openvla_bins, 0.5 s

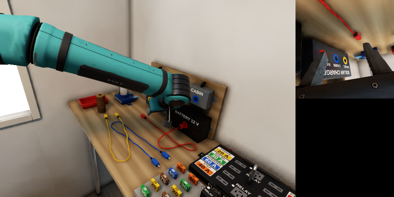R 41 56 711, -22 37 90, -96 9 -27, 65. Camera 436, 3 -90 -43

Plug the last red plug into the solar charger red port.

116 121 145 136 78 108 159
